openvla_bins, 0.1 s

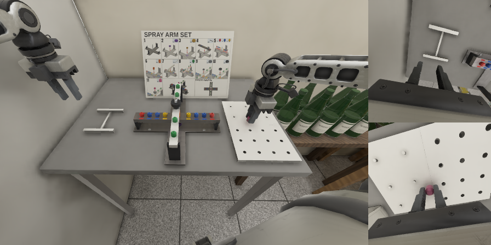R 264 -19 550, 0 69 73, -1 73 -69, 21. L -374 -89 457, 0 69 72, 100 1 -1, 36. Base. Head -20 46. Camera 418, 0 -69 -72

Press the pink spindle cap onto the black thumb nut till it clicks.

112 121 121 128 128 128 1 128 128 128 128 128 128 83 128 128 128 128 128
